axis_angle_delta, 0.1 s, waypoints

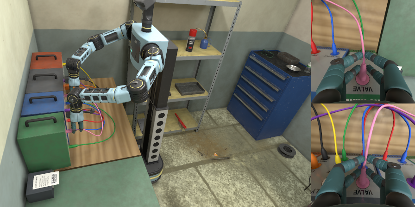R 509 13 1057, 6 0 -100, -3 100 0, 2, tips 19 -3 128, 19 15 129, -19 13 131, -19 -12 130. L 521 345 1055, 6 0 -100, -6 100 0, 1, tips 19 10 129, 19 -7 129, -19 -12 131, -19 14 132. Base. Camera 521 1255 1916, -35 -72 -60, -93 35 13

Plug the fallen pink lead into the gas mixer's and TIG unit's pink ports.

right position: 0.3 0.0 0.0; rotation: 0.26 0.95 -0.17 1.0; gripper: 0.0; thumb: 0.0 -0.5 0.0; index: 0.0 -0.9 -0.3; middle: 0.0 -1.0 -0.6; ring: 0.0 0.8 -0.5
left position: 0.2 0.0 0.1; rotation: -0.69 -0.72 0.07 1.1; gripper: 0.0; thumb: 0.0 -0.1 -0.2; index: 0.0 0.4 -0.4; middle: 0.0 0.9 -0.6; ring: 0.0 -1.1 -0.7
base: 0.0 0.0 0.0
